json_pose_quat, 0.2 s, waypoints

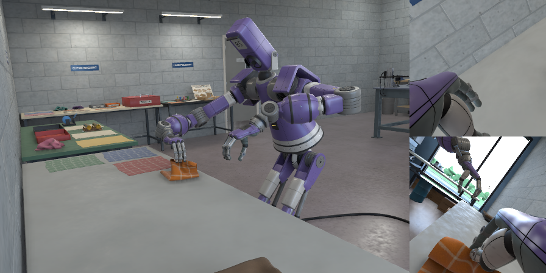R 583 8 885, 2 50 -87, 4 87 50, 0, tips 19 47 121, 22 57 127, 4 49 123, -12 48 122. L 499 299 944, 25 -9 -96, -96 9 -26, 47, tips 15 -16 124, 21 -78 126, 4 -78 125, -13 -78 122. Base. Camera 1193 1342 1257, -47 -86 -18, -87 49 -5
{"right": {"position": [0.583, 0.008, 0.885], "rotation": [0.005, 0.023, 0.966, 0.257], "gripper": 0.000, "thumb": [0.019, 0.047, 0.121], "index": [0.022, 0.057, 0.127], "middle": [0.004, 0.049, 0.123], "ring": [-0.012, 0.048, 0.122]}, "left": {"position": [0.499, 0.299, 0.944], "rotation": [0.062, -0.664, 0.736, -0.118], "gripper": 0.047, "thumb": [0.015, -0.016, 0.124], "index": [0.021, -0.078, 0.126], "middle": [0.004, -0.078, 0.125], "ring": [-0.013, -0.078, 0.122]}, "base": [0.000, 0.000, 0.000]}

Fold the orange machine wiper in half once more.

{"right": {"position": [0.582, -0.010, 0.882], "rotation": [0.008, 0.025, 0.954, 0.298], "thumb": [0.020, 0.072, 0.107], "index": [0.019, 0.034, 0.116], "middle": [0.004, 0.044, 0.120]}, "left": {"position": [0.499, 0.299, 0.943], "thumb": [0.015, -0.017, 0.124], "index": [0.021, -0.077, 0.126], "ring": [-0.013, -0.077, 0.122]}}
